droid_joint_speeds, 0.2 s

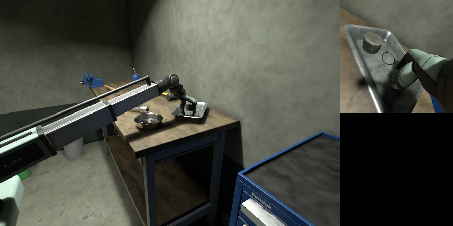R joints -10 103 221 221 -16 -69 26, 969 130 654, 0 0 -100, 97 -26 0, 24, tips 16 20 124, 15 73 125, 6 45 63, -11 43 55. Torso joints 407. Camera 401 -650 1041, 46 81 -37, 87 -50 -1

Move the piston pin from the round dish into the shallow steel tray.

[0.00, 0.00, 0.000, 0.000, 0.00, 0.00, 0.00, 0.74, 0.000, -0.018, 0.003, 0.000, 0.018, 0.003, 0.000, 0.000, 0.000, 0.000, 0.000, 0.000, 0.000]
